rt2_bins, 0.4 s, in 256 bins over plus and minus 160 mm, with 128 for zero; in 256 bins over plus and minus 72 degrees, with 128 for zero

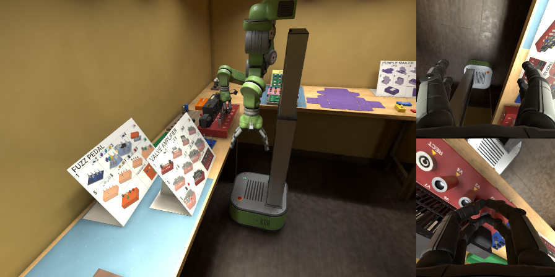R 264 123 136, 0 0 -100, -67 75 0, 0, tips 19 -6 146, 18 7 146, -18 6 146, -18 -6 146. L 44 574 203, 0 0 -100, 99 12 0, 126, tips 18 74 147, 18 -74 147, -18 -74 147, -18 74 147. Base. Camera -44 1382 722, 28 -81 -51, -95 -30 -4

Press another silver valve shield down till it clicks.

0 127 126 113 128 127 128 255 128 128 128 128 128 128 128 128 128 128 127 128 127 127 128 128 128 128 0 128 128 128 128 128 128 128 128 128 128 128 128 128 128 128
